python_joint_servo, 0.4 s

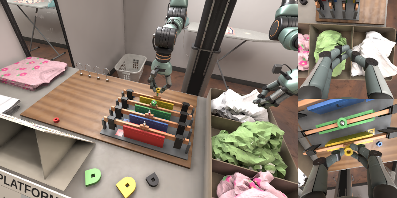R joints 25 -4 71 -4 -95 102, 550 -203 972, 0 0 -100, -18 -98 0, 12, tips 0 -14 145, 12 14 146, -12 15 146. L joints 32 5 68 30 -100 3, 587 181 1046, 1 -42 -91, -100 0 -1, 0, tips 0 6 144, 12 -3 146, -12 -3 146. Torso joints 937. Base. Camera 1125 -103 1397, -74 -18 -64, -29 95 6
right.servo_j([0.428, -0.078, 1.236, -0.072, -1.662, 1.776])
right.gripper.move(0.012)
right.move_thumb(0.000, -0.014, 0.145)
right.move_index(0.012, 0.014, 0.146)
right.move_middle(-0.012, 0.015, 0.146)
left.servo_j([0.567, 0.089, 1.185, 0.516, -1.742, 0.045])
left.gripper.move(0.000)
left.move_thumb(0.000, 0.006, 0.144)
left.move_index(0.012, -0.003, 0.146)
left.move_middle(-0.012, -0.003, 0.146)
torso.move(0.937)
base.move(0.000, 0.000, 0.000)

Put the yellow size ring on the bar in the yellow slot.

right.servo_j([0.430, -0.076, 1.201, -0.071, -1.629, 1.779])
right.gripper.move(0.000)
right.move_thumb(0.000, -0.005, 0.141)
right.move_index(0.012, 0.006, 0.144)
right.move_middle(-0.012, 0.008, 0.144)
left.move_thumb(0.000, 0.005, 0.144)
left.move_index(0.012, -0.002, 0.146)
left.move_middle(-0.012, -0.002, 0.146)
